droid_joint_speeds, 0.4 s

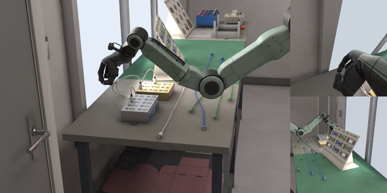R joints -8 48 82 -20 -92 55, 844 64 109, 27 24 -93, 67 -74 1, 0, tips 23 43 129, 26 69 131, 8 54 75, -14 51 68. Torso joints 535. Base. Camera 274 1637 673, 23 -91 -35, -97 -23 -4

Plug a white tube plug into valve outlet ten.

[-0.20, -0.11, -0.08, 0.41, 0.32, -0.44, 1.00, 0.000, 0.000, 0.000, 0.000, 0.000, 0.000, 0.000, 0.000, 0.000, 0.000, 0.000, 0.000, 0.000, 0.000, 0.000, 0.000]
